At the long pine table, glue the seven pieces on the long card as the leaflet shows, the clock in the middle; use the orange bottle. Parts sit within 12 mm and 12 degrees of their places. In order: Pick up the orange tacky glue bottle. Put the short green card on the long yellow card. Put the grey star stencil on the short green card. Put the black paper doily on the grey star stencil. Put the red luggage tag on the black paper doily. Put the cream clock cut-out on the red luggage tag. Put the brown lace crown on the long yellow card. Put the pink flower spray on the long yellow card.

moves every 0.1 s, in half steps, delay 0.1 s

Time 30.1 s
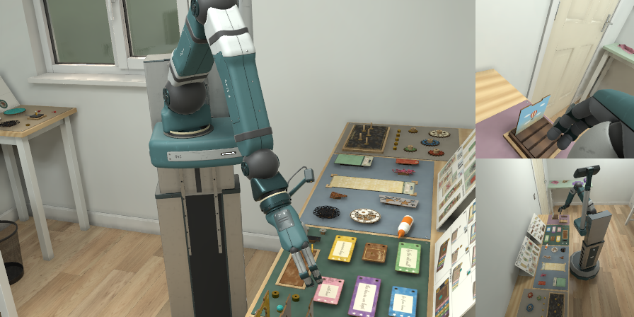C522 R529652467538592500500500400052t515513625i521580625m504580625e486527534

B519500500
B509500500
B502500504
B499500513
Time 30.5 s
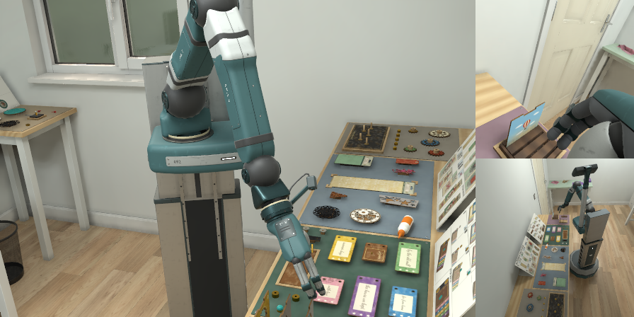C522 R529651461538592500500500400052t515513625i521580625m504580625e486527529

B499500524
R502500499 B500500534
B500500542
R501500502 B500500550
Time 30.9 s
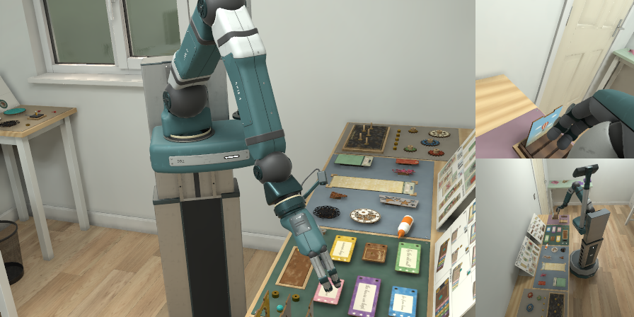C522 R541651468538592504508500400052t515513625i521580625m504580625e492527531

B500500557
B500500564
R500500500 B500500570
B500500576
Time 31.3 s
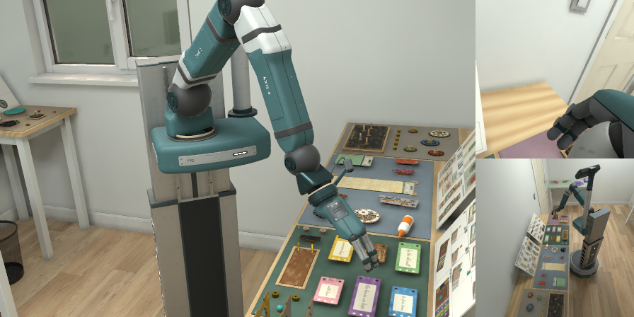C522 R563651486537592510526500404052t515513625i521580625m504580625e503527539

R501498502 B500500580
B500500582
B499500584
B499500585
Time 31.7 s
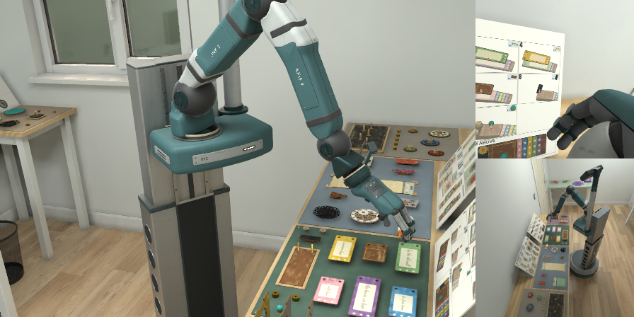C522 R586651514534592519549500413052t515513625i521580625m504580625e516527551

B500500584
B500500581
B500500578
B500500574
